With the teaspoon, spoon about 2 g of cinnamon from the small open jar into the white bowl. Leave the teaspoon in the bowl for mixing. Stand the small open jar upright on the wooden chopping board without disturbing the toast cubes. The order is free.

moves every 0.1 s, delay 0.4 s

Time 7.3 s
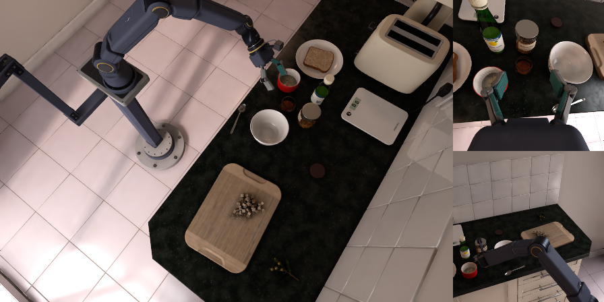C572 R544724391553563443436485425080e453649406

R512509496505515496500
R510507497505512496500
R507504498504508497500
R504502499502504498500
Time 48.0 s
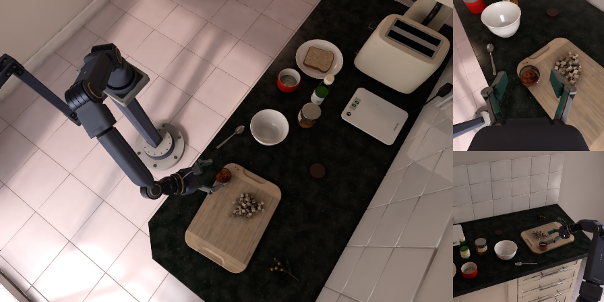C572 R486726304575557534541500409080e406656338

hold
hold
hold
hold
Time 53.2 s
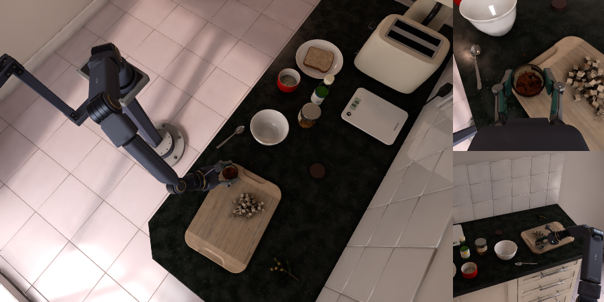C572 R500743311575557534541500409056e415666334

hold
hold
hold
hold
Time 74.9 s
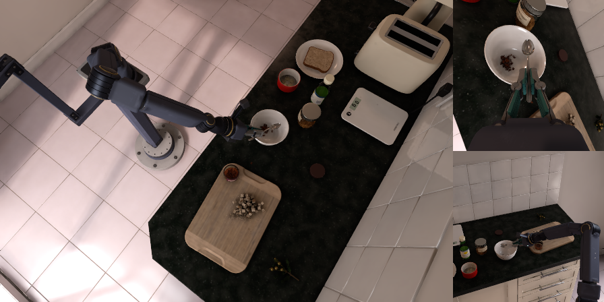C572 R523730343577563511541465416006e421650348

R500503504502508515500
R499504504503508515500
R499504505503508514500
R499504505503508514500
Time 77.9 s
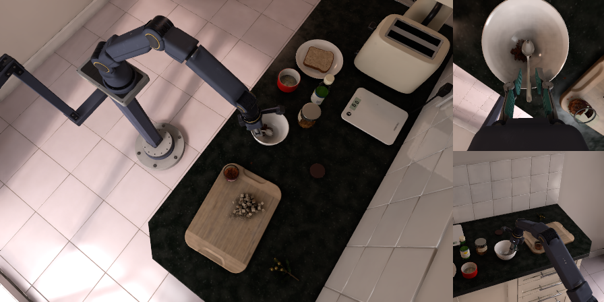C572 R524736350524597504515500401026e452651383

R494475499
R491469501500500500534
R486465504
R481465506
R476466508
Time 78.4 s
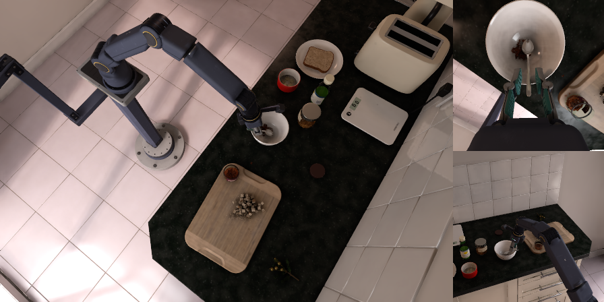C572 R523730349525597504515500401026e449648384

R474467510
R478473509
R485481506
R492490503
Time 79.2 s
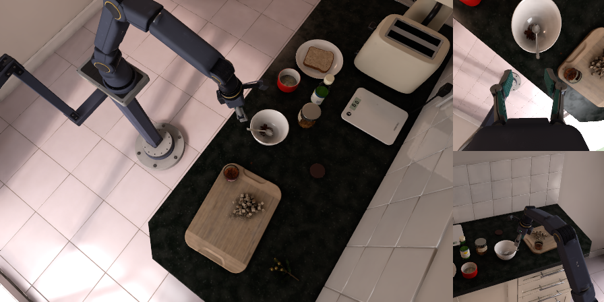C572 R507705355525597503515500401060e432632391

hold
hold
hold
hold
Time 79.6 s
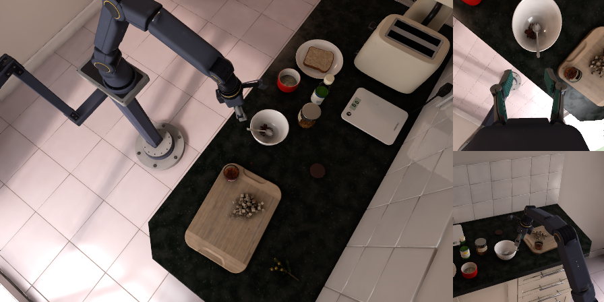C572 R507705355524597504515500401060e432632391

hold
hold
hold
hold
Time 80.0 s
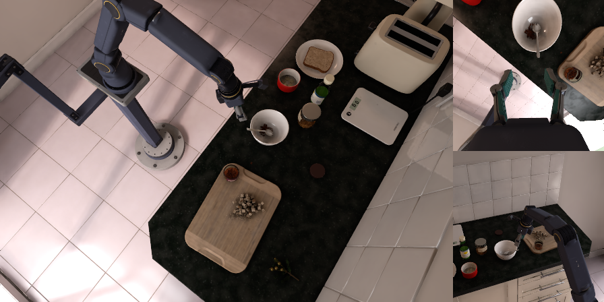C572 R508705355524597504515500401060e432632391

done
